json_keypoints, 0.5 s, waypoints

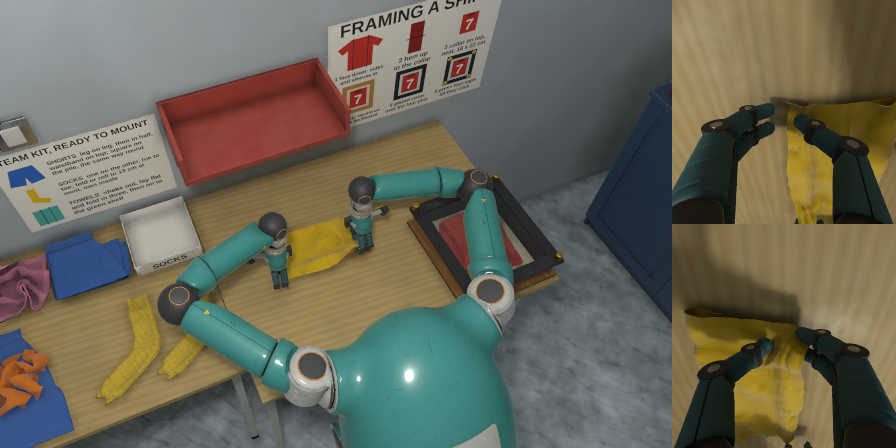R 495 -81 40, -1 0 -100, -100 0 1, 25, tips 0 -22 146, 12 20 147, -12 21 147. L 479 171 39, -1 0 -100, 98 -19 -1, 20, tips 0 20 145, 12 -18 147, -12 -18 147. Base. Camera -378 395 1491, 53 -25 -81, -41 -91 1
{"right": {"points": [496.3, -81.5, 159.6, 518.2, -81.3, 39.5, 472.7, -81.5, 39.8], "thumb": [0.0, -22.0, 145.9], "index": [11.5, 20.3, 146.8], "middle": [-11.5, 20.7, 146.9]}, "left": {"points": [479.8, 170.0, 159.2, 498.6, 166.6, 39.0, 458.9, 174.4, 39.4], "thumb": [0.0, 19.6, 145.3], "index": [11.5, -18.1, 146.8], "middle": [-11.5, -17.8, 146.5]}, "base": [0.0, 0.0, 0.000]}

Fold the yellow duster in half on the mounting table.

{"right": {"points": [489.7, -82.9, 195.4, 509.5, -96.6, 75.2, 468.5, -68.5, 75.5], "thumb": [0.0, -24.1, 145.8], "index": [11.5, 22.7, 146.8], "middle": [-11.5, 23.5, 146.8]}, "left": {"points": [486.1, 171.8, 193.5, 501.9, 157.6, 73.3, 468.1, 187.3, 73.7], "thumb": [0.0, 22.3, 145.4], "index": [11.5, -21.0, 146.9], "middle": [-11.5, -21.7, 146.6]}}
